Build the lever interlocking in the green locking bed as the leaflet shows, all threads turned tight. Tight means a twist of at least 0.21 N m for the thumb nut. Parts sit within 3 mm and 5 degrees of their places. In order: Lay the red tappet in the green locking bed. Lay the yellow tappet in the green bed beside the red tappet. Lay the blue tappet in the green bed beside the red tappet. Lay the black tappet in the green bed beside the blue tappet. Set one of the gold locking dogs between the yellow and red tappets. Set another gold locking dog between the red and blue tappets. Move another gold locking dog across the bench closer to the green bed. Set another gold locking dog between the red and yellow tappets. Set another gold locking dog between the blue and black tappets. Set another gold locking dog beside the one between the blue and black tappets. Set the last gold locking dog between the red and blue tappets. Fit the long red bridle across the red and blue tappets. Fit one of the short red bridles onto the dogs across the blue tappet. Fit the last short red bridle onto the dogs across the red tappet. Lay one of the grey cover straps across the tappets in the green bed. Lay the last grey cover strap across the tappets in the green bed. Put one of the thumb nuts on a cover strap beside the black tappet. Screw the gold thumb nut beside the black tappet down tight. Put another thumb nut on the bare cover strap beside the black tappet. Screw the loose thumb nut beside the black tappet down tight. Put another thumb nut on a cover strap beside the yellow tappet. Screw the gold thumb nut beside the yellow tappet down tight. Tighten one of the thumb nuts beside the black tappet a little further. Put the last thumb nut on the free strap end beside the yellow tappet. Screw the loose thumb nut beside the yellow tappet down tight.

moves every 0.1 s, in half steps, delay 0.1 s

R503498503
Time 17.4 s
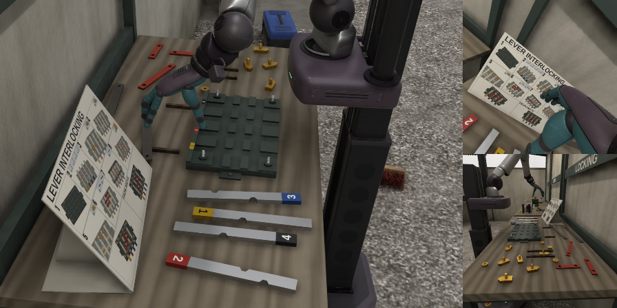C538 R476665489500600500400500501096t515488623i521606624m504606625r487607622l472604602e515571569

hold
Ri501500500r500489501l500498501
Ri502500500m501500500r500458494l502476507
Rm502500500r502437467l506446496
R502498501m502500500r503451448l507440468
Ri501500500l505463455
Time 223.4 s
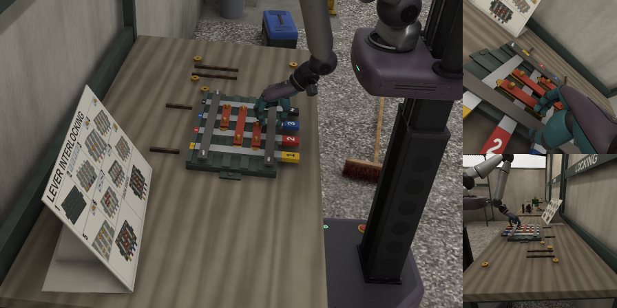C538 R539722587497600501400497504032t515522624i524569625m506571626r490543556l478542551e546587581

R533470627499446493500t500502500r500498506l501498505
R538488635499440497500m500497500r500499504l500499504
R539496638499436497500r500498506l501498504
R542498642500434500500t500501500r500499505l501498503
R544500647500432500500r500498503l501499503
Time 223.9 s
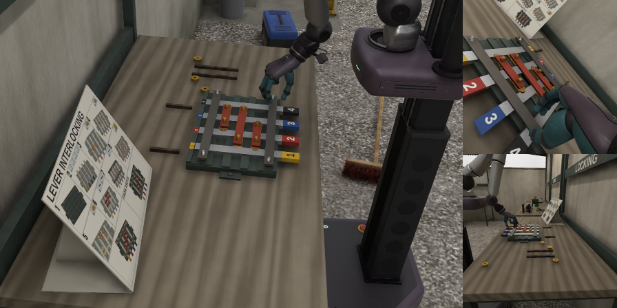C538 R545718611499600500405499468029t515524624i524569625m506569626r490541563l479539556e548583608

R546500652501430498500r500500502e518522600
R547500655501428498500l500500501e509534583
R547500655500428496500r500500501l500500501
R547500655499428497500l500500501
R547500655499428497500
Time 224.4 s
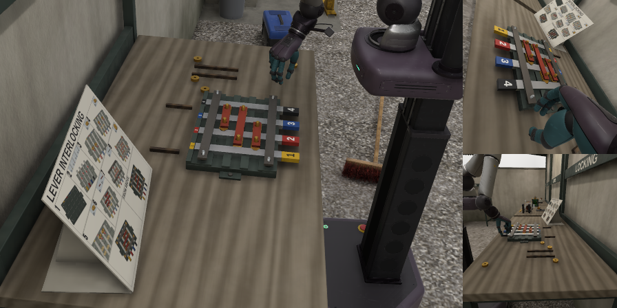C538 R553718643499600500432499427029t515525625i524569625m506568626r490540566l479539559e552587629

R547500655501426498500
R544500656501428498500
R542500655501428498500
R540500654501428498500
R539504651500430500500
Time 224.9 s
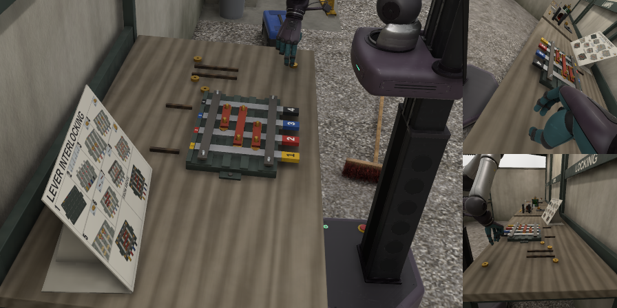C538 R561718675500600499477499403029t515525625i524569625m506568626r490540566l479539559e553600644

R537510642500434500500
R529526605502452501500
R517542565502470501500
R507536527502486501500
R503522508
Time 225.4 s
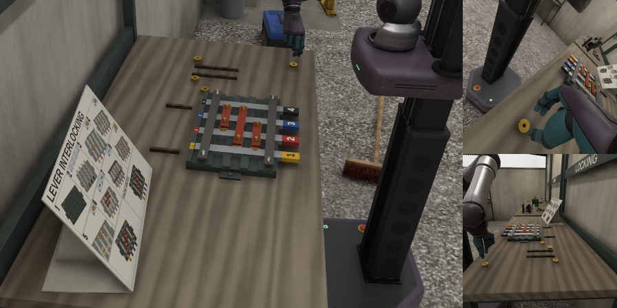C538 R567723699500600499514499401029t515525625i524569625m506568626r490540566l479539559e556616657

R502506501
hold
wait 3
R502498496
R500498496
R500498496
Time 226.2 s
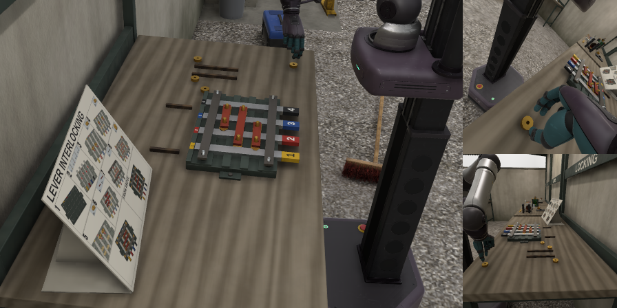C538 R567725699500600499516499401029t515525625i524569625m506568626r490540566l479539559e557619658

hold
hold
hold
R503522497t500494500i500506500m500506500
R505546498503500499500
R505562498t500496500
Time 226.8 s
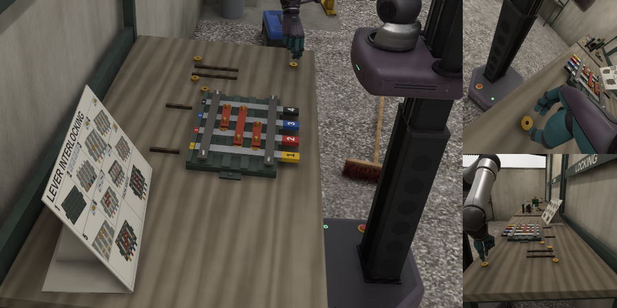C538 R567726699500600499516499401035t515522625i524572625m506572626r490540566l479539559e556621658

R503558497
R503538497
hold
hold
hold
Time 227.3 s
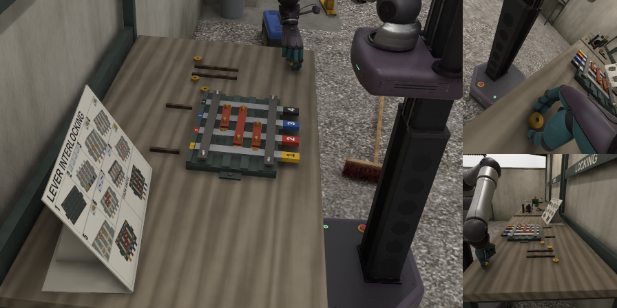C538 R568735699500600500515500401040t515520625i524574625m506574626r490540566l479539559e556626659

hold
Rt500507500i500495500m500494500
hold
Rt500506500i500495500m500494500
Rt500505500i500495500m500494500
Rt500505500i500495500m500494500
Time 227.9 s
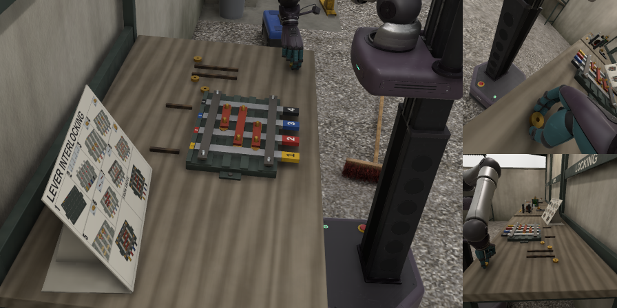C538 R568736699500600500516500401026t515527625i524568626m506567626r490540566l479539559e556626659

Rt500500499i500495500m500499500
Rt500500499m500500499
Rt501511498i499496499m500494498r500500499
Rt502520495i499494498m499490497r500500497l501501498
Ri499494498
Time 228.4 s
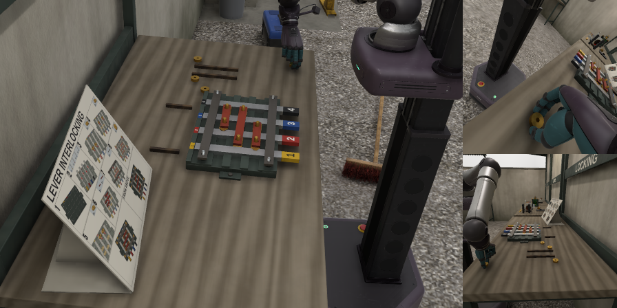C538 R568736699500600500516500401022t515528625i524565626m506565626r490540565l479539559e556626659

R503486497t501518495i499492498r500500497l501501497
R502464496m500490496r500500497
R499436488500490500500r500500497l500500498
R493410473500478500500r500500497l500500498e479424458
R483410444500454500500r500500497l500500498
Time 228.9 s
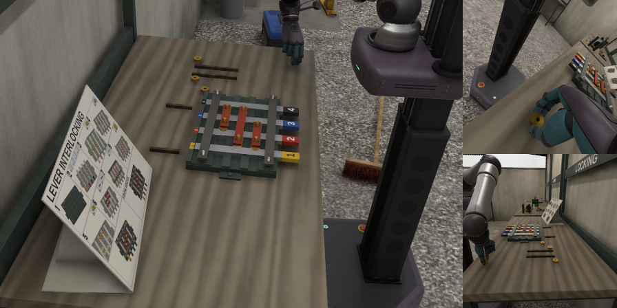C538 R567727697500600501520500402021t516529624i524565626m506565626r490540560l479540555e555620656

R472426411500426500500t501520494i498491497m500489495l500501498
R463454382498404499500t501522493i498490497m500487495r500501498l500501498e421436353
R458476369499392497500t501524492i498489496l500501498e410464319
R458490365499388497500e414486292
R460498364499386497500i499490497r499501499l500501499e430500271
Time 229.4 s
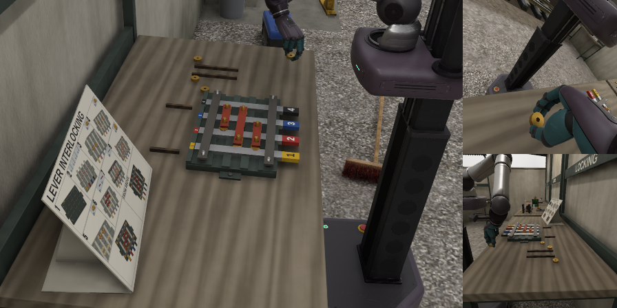C538 R560718675500600500574500433021t515529624i523564625m506565626r490541557l478541552e540607626

R460498364500386500500e454508256
R460498364500386500500e483514251
R459498363500386500500r500502499e513512252
R458500365501386498500e542508265
R458500365501386498500e570510271
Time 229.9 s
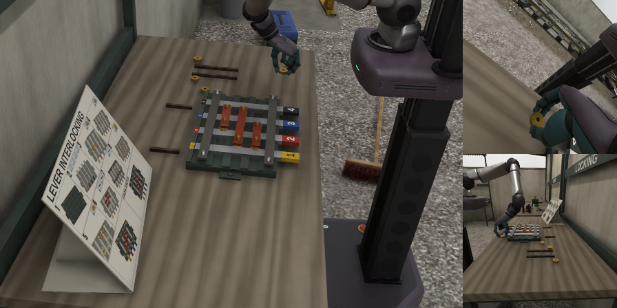C538 R552718650499600500600501500021t515529624i524564625m506565626r490543556l478542551e534608586

R460498366501386498500e594504290
R466506381501400498500e593504333
R474518412500426500500e572504390
R484524449500454500500
R493520477
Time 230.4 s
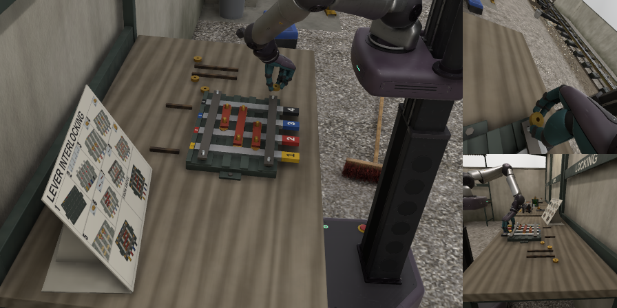C538 R544719626500600501576499565021t515529624i524564625m506565626r490543556l478542551e550609547

hold
hold
hold
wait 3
R502500505
hold
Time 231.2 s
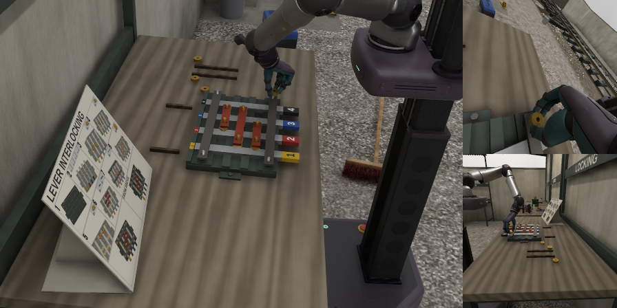C538 R544721624500600501572499569021t515529624i524564625m506565626r490543556l478542551e552610543

hold
hold
hold
R501502503497500497500t502523492m499486494e495508502
R499506502494500493500e492514503
R498510504e492522499
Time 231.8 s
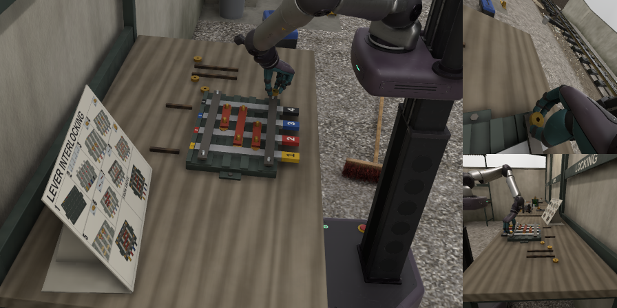C538 R543722625502600500572499569020t515529624i524564625m506565626r490543556l478542551e552611544

R499510502e496524494
R501510503e499518493
R502510501500506500500e496514500
R501506503500542500500e477518522
R503502503503584499500
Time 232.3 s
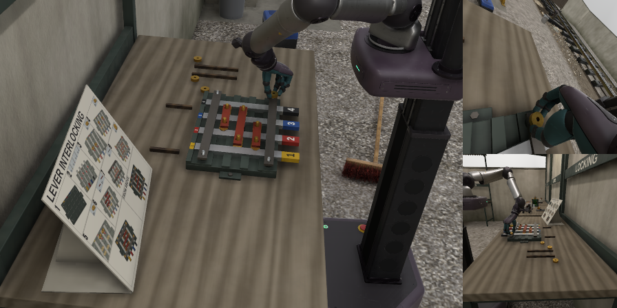C538 R543724625503600499576499565020t515529624i524564625m505564625r490543556l478542551e550615544

R503502503503618499500
R504502502503632499500
R504502502503638499500
R504502502503638499500e443500621
R504502502501638498500
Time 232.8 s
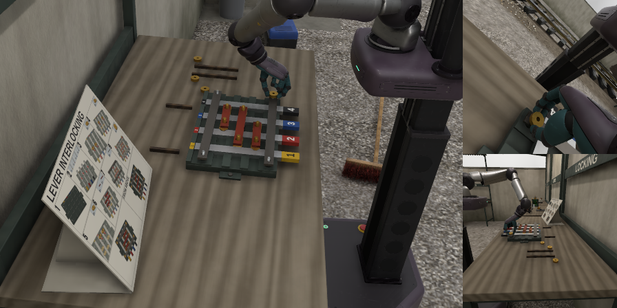C538 R543724625502600499600498491020t515529624i524564625m505564625r490543556l478542551e540619558

R502500501501638498500
R502500501501638498500
R502500501503638499500
R502500501503638499500
R502500501503638499500i497489496
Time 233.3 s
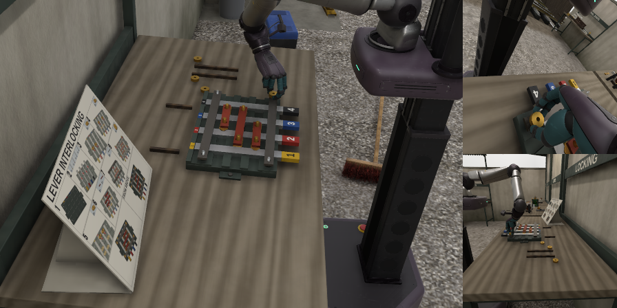C538 R543724625502600499548498413020t515529624i524564625m505564625r490543556l478542551e533617580

R502500501502638501500
R502500501502638501500e505468553
R502500501502638501500
R502500501502636501500
R501500503502636501500
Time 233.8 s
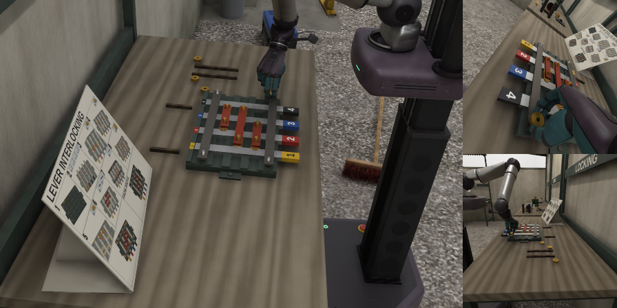C538 R543724625502600499445500417020t515529624i524564625m505564625r490543556l478542551e534609595

R501500503503636499500e514462504
R501500503503636499500
R501500503503636499500
R501500503503636499500e519462447
R503500503503638499500
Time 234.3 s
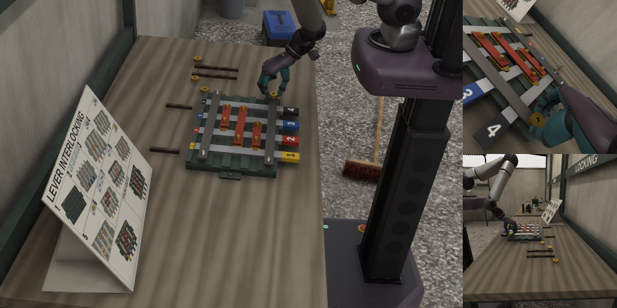C538 R543724625502600498400502499020t515528624i523564625m505563625r490543556l478542551e537600593

R503500503504638500500
R503500503504638500500t500524492i498490497m501489495e540466382
R503498503504636502500e551478358
R503498503502636501500
R504500502502628501500
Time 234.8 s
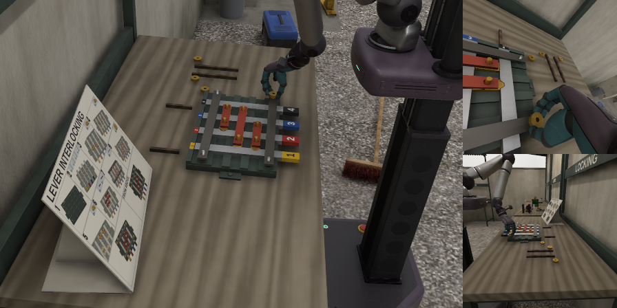C538 R543724625501600500443501582021t516527625i523564625m507562625r490543556l478542551e545594570

R504500500500618500500m499491496
R496502494499612502500m499494498e582618298
R494500495499616502500e568636335
R495500498502624501500e539632395
R494498499503630499500
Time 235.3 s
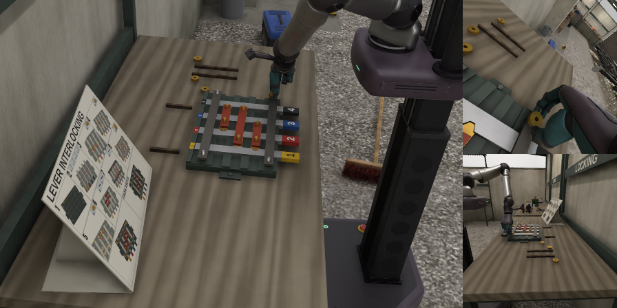C538 R544724625500600498526502597019t512529624i523564625m506561624r490543556l478542551e558612536

R495498502503634499500t505523493i499489497m500492497
R497500503501636498500
R496500505501636498500
R498500505499636497500e421526594
R498498505499618497500
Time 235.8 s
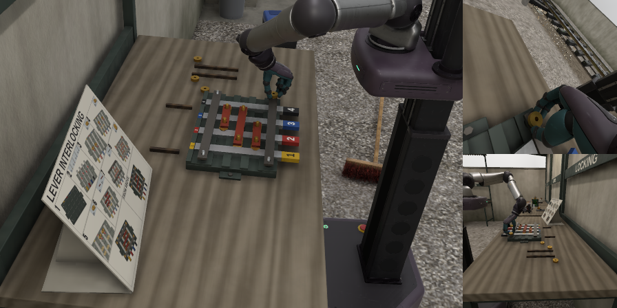C538 R544724624499600500594501533019t512529624i524564625m506562624r490543556l478542551e547624545

R498498505498578499500t506523492i498488496
R499498506500538500500
hold
hold
R500500509500500500500
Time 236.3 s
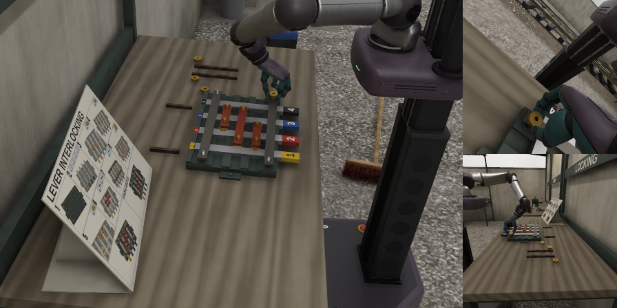C538 R543724624500600500600500498019t513529624i524564625m506561624r490543556l478542551e542624553

hold
Rt507523492
Rt506520494i498490497m500494498
Rt502509498i499496499m500497499
Rt500499500i500501500m500501500
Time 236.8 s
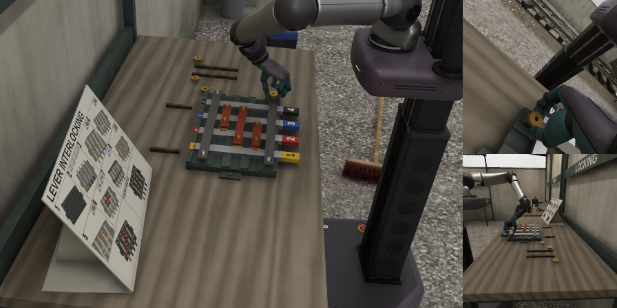C538 R543724624500600499600500498020t513528624i523565625m506562624r490543556l478542551e542624553

Rt500497500i500503500m500503500
R499500506t500496500i500505500m500505500
Rt501493500i500508500m500509500r500498504l501498502
Rt502495500i500505500m500509501r500499503l500499503
Rm500505501r500498507l500498506
R501498503500496500500t501500500r500499505l500500504
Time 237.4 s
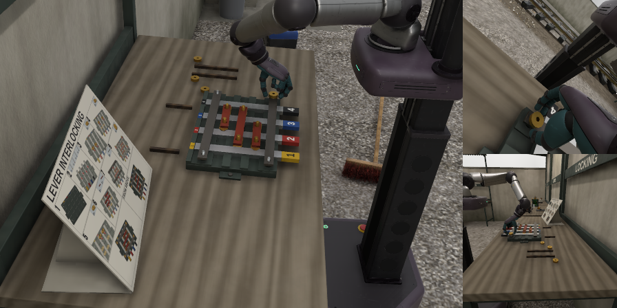C538 R543724625500600500600500498036t513521624i523572625m506571625r490542559l478540553e542625553

R501498503500464500500r500500504l500500502
R502498501500422500500r500500502l501500502
R502500501500386500500t501500500r500500502e565494409
R503498499502370501500
R502498501502364501500r500499501l500500501
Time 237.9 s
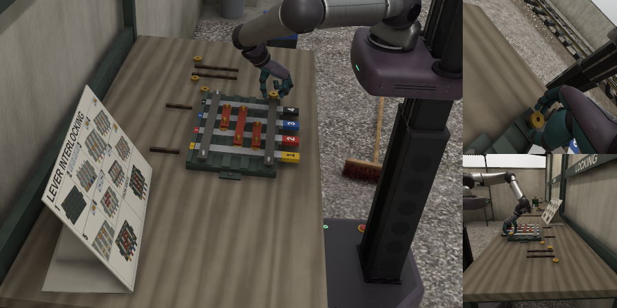C538 R543724625499600499591501540037t515521624i523572625m506573625r490541565l479540558e550623542

R502498501502362501500
R501498503502366501500l500499501
R504498502503372499500
R505498504503378499500
R505498504503380499500
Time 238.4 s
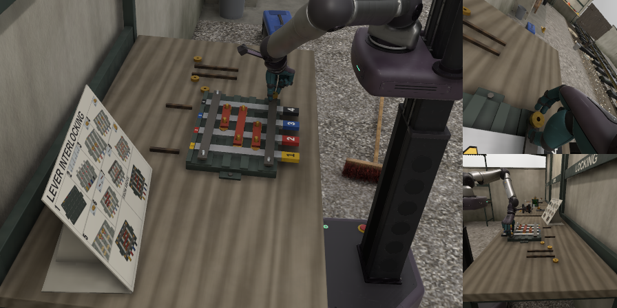C538 R543724625500600499521501598037t515521624i523572625m506573625r490540566l478539560e557609538

R502496505504378502500e428390674
R499496502501372503500
R497496497498368504500e432478660
R497498492497364503500
R501500492497364503500
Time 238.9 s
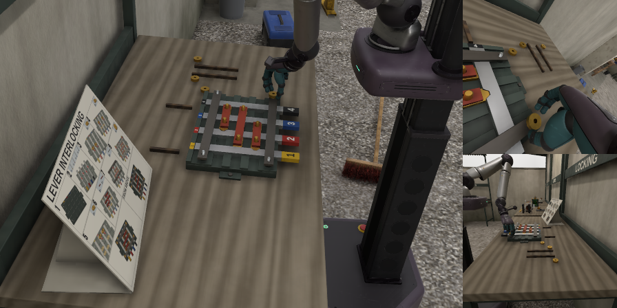C538 R543724626501600502436499577038t515520624i523572625m506573625r490540566l478539560e543596571

R505500494497364501500
R506500496496364500500e456558588
R507500499498362499500
R508500501498362499500
R508500501498362499500e477556536
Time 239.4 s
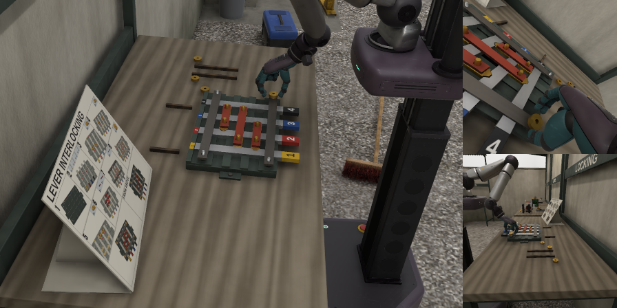C538 R542724625499600501401499490037t515520624i523572625m506573625r490540566l478539560e535607588

R507500503498364499500e481554518
R507500503499362497500e486554498
R506500505501362498500e489550482
R505500504501362498500e492546468
R503500503500364500500
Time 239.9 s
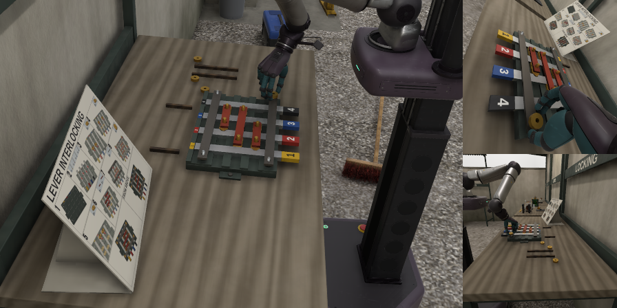C538 R543724624499600500445500416037t515520624i523572625m506573625r490540566l478539560e532615588

R503500503501364498500
R503498503501364498500e505536434
R501498503501364498500
R502498501500364500500
R500498500500364500500e526526402
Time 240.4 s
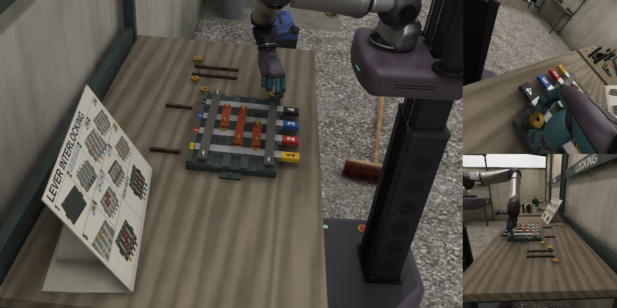C538 R543724625500600500548500412037t515520624i523572625m506573625r490540566l478539560e533624574

R502500501500364500500
R502500501502364501500
R500498500502364501500
R500498500502364501500
R502498501503364499500e576504385
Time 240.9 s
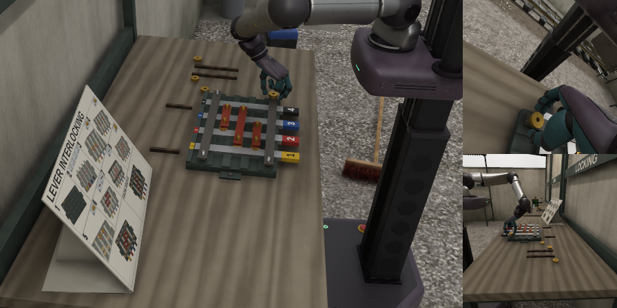C538 R543724625499600500600501491037t515520624i523572625m506573625r490540566l478539560e542626552

R502500501503364499500
R502498501503376499500
R502498501501416498500
R504498502500456500500
hold
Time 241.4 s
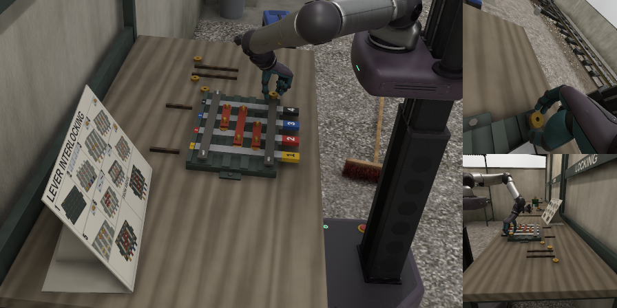C538 R543724625500600500574500567037t515520624i523572625m506573625r490540566l478539560e555625536

hold
hold
R502500501t500503500i500498500m500498500
R502502501t500505500i500496500m500495500
Rt500505500i500496500m500495500
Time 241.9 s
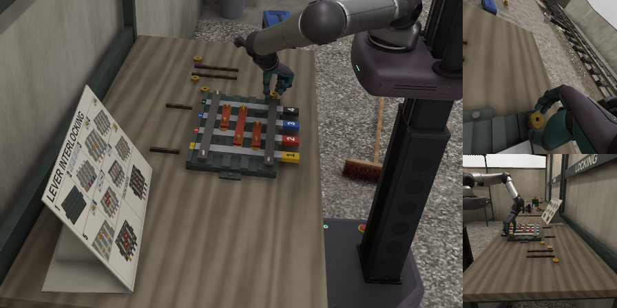C538 R543724625500600500571500570033t515523624i523571625m506571625r490540566l478539560e555624535

Rt500505500i500496500m500495500
Rt500504500i500496500m500495500
Rt500504500i500496500m500495500
Rt500499500i500495500m500499500
R502498501502508501500t500506499i500498500m500497499
R502500501500544500500t501515496i499495498m499493497r500501498l501501498
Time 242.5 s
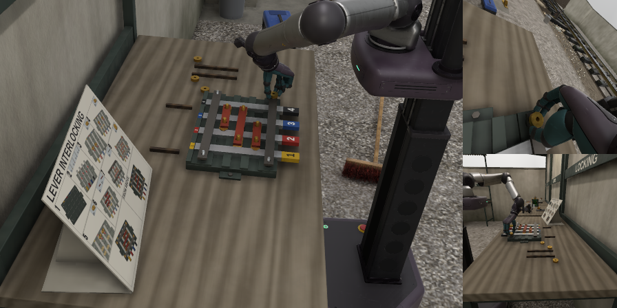C538 R543724625500600500572500570025t515526625i524565626m507565626r490540566l478539560e555625535

R502500501500586500500t502521493i499492497m499490496r500500497
R501500503500620500500t501516496i499493498m500492497r500500497l501500497
R503498503498634499500t501517495i499491498m500491497r500500497l500500497e422512601
R503498503498638499500t502519494i499490497m500490496r500500497
R503498503497638501500t503522493i498489497m499489496r500500497l500500498
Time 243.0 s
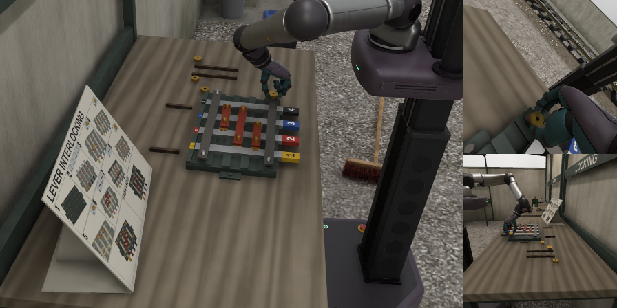C538 R543724624499600501599500510021t515528624i524565625m506564625r490540562l479539556e543627551

R503498503497638501500t503523493r500500497l501501498
R503498503497640501500l501501498
R504500502497640501500r500501498l500501498e462484608
R504500502497640501500
R504498502497640501500
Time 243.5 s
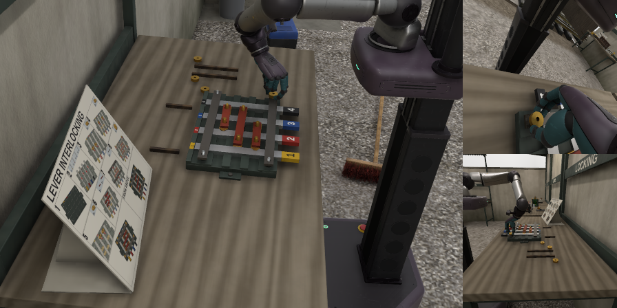C538 R543724625500600501563501423021t515528624i523565625m505564625r490540558l479541553e533624573

R504498502497640501500t503523492r499501499l500501499e487472582
R504500502497640501500
R502500501499638502500
R503500499499638502500i499489496r500501499l500500499e503460543
R503498499500640500500
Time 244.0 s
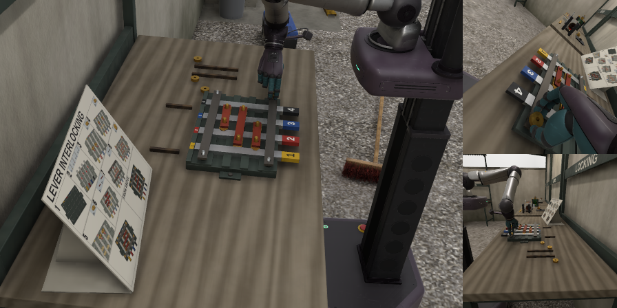C538 R543724625500600500470500405021t515529624i523565625m505564625r490541557l478542552e532617587

R502498501500640500500
R502498501499640502500e514452504
R502498501499638502500
R502498501499638502500e521448468
R502498501500638500500
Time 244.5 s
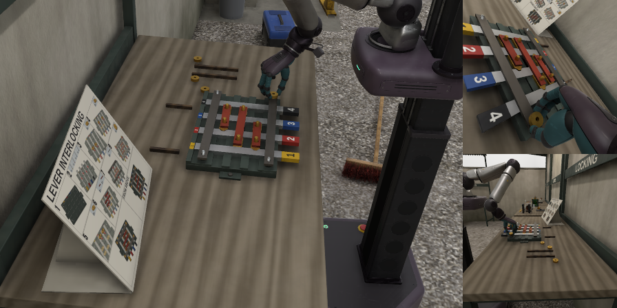C538 R543724625500600500404500473020t515528624i524564625m505563625r490542556l478542551e535607588

R502498501500640500500
R502498501500640500500e544442412
R502498501499640502500
R502498501502640501500
R504498502502638501500
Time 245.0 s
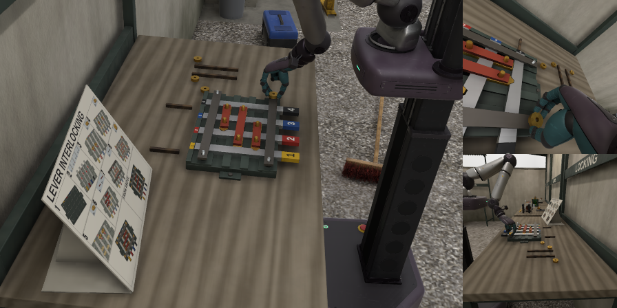C538 R543724625500600500424500565021t516527624i524563625m505561625r490542556l478542551e543596571

R504500500500632500500i498491498m501494497r500501500
R502502496497624503500e585580306
R499500493497620503500e582616318
R496500494497624503500i499492497m500496498
R497498497500632500500t503526492
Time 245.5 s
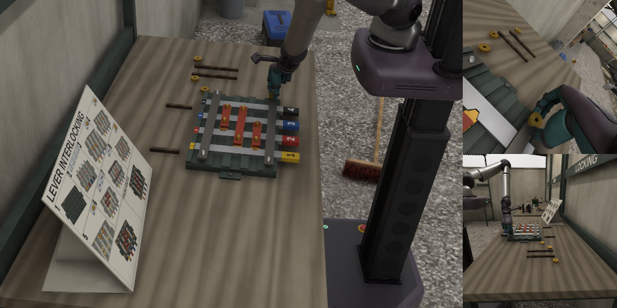C538 R544725625500600500497500600020t515527624i523563625m507561624r490543556l478542551e555604544

R496500498501636498500
R497498501501638498500t506525492m499492497
R499500502499638497500
R500500504498640499500t507523492i498489497
R500498504498640499500
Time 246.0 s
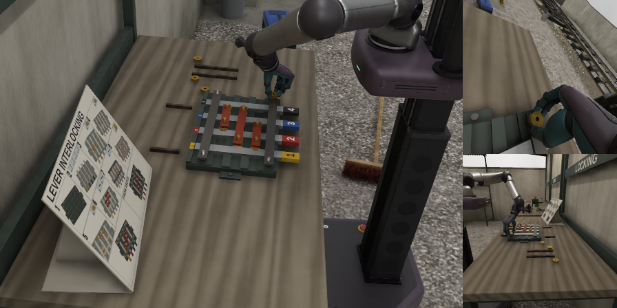C538 R543725624499600501580501560020t513529624i524564625m506563625r490543556l478542551e552623539

R500498504498616499500
R501498503498572499500
hold
R503500503498510499500
hold
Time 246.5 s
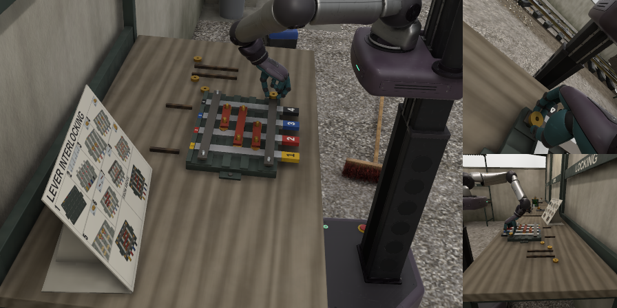C538 R543724624500600501600500493020t514529624i524565625m506563625r490543556l478542551e541624555

hold
Rt504518495i498491497m500494498
Rt501506498i499497499m500498499
Rt500499500i500501500m500501500
Rt500497500i501503500m500503500
Rt500496500i500505500m500505500
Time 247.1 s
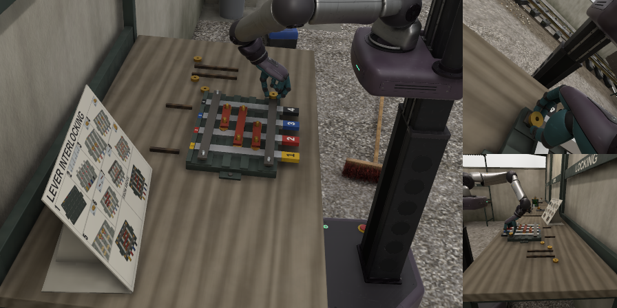C538 R543725624500600500600500492023t514527624i523566625m506564625r490543556l478542551e541624555

Rt501493500i500507500m500508500r500499502l500499504
Rt501495500i500505500r500498506l500499503
Ri500502500r500499504l501498506
R502498501500492500500l501499503e506508487
R502498501500456500500r500500502l500500503
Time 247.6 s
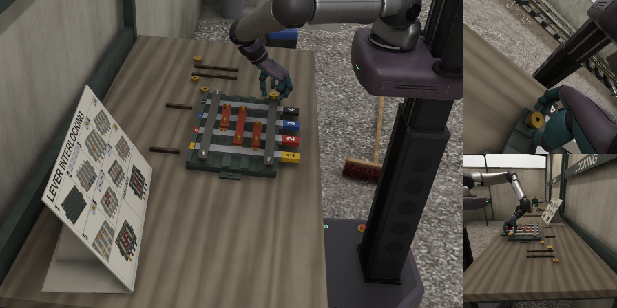C538 R543725625500600500600500492037t515520624i524573625m506573625r490541561l478540556e541624555

R502500501500414500500l500500502
R503500499500382500500t500501500r500500502
R503498499500368500500r500500502l501500501e580486400
R502498501502362501500r500500502l501500501
R501498503502360501500
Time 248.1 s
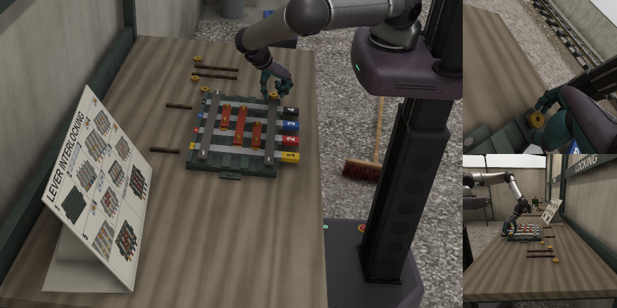C538 R543725625500600500583501555037t515521624i524573625m506573625r490541564l479540558e553622538

R501498503502364501500r500499501
R501498503503368499500r500499501l500500501
R503498503503374499500r500499501
R505496504503376499500
R503496503504376502500e426394669
